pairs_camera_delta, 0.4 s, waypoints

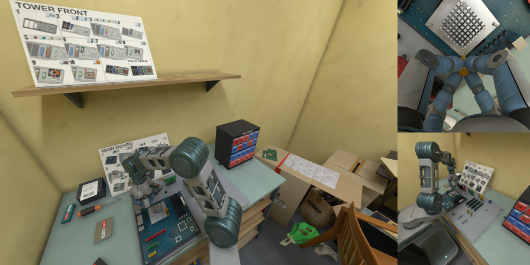R -265 355 677, 0 88 48, -86 24 -44, 9, tips 0 -14 156, 14 0 156, 0 15 156, -15 0 156. Base. Camera 739, 0 -88 -48

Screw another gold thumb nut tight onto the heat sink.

position x=+1 y=+5 z=+4 rotation rx=-0.5 ry=-0.5 rz=+1.0 grip=-9 thumb thumb_x=+0 thumb_y=+24 thumb_z=-16 index index_x=-37 index_y=+0 index_z=-29 middle middle_x=+0 middle_y=-38 middle_z=-30 ring ring_x=+37 ring_y=+0 ring_z=-29 | base forward=+0 left=+0 turn_left=+0.0
